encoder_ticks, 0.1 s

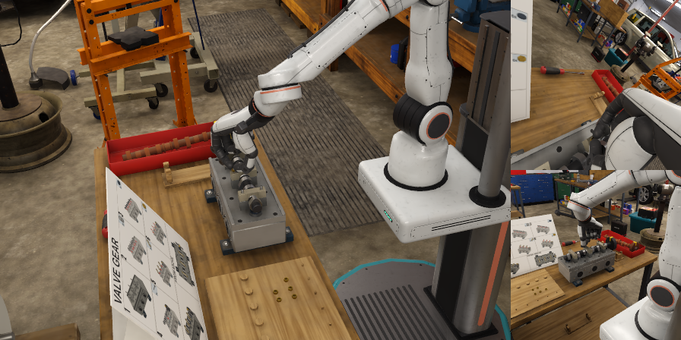R joints -12 -1 120 -60 63 74, 558 -7 154, 1 1 -100, 58 -82 0, 0, tips 24 54 155, 26 78 157, 10 64 90, -14 61 80, -31 59 72. Torso joints 472. Base. Camera 758 1172 958, -17 -81 -56, -97 24 -5
1908,2034,3411,1364,2760,2895,0,24,54,155,26,78,157,10,64,90,-14,61,80,-31,59,72,472,0,0,2048

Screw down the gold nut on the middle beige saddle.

1876,2123,3312,1325,2976,3013,0,27,65,150,28,68,152,10,64,89,-14,61,80,-31,59,73,472,0,0,2048
